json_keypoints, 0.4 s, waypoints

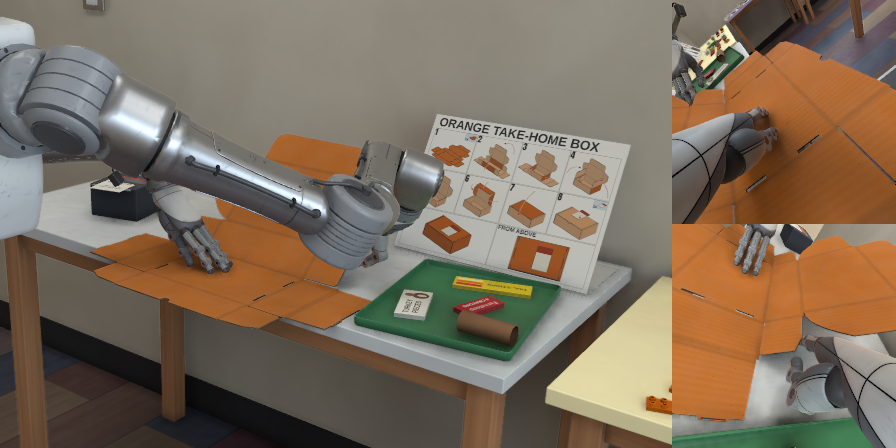R 711 -295 785, -6 -13 -99, 39 91 -14, 54, tips 29 91 96, 28 155 105, 5 165 111, -19 156 105. L 607 113 753, 3 13 -99, 3 99 13, 46, tips 31 -105 101, 29 -159 99, 5 -175 98, -19 -161 100. Base. Camera -625 -1091 1394, 79 53 -31, 57 -82 4
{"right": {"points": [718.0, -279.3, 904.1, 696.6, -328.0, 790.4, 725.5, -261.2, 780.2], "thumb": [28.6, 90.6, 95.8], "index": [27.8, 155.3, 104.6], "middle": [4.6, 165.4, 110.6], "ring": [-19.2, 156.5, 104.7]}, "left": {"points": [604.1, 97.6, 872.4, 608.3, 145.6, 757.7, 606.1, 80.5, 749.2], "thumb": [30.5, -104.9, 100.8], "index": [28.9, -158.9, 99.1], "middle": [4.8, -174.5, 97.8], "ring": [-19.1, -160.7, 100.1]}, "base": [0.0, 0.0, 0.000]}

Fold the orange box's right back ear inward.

{"right": {"points": [657.5, -285.3, 912.7, 638.8, -335.3, 799.0, 664.3, -266.2, 788.7], "thumb": [28.7, 90.6, 94.3], "index": [33.2, 157.4, 100.2], "middle": [4.6, 165.5, 110.4], "ring": [-19.3, 156.8, 104.4]}, "left": {"points": [604.3, 92.4, 857.6, 606.4, 142.1, 745.6, 604.7, 93.2, 735.1], "thumb": [30.0, -104.9, 101.2], "index": [29.0, -152.0, 107.5], "middle": [4.8, -161.3, 114.0], "ring": [-19.0, -157.6, 103.2]}, "base": [0.1, 0.0, 0.000]}
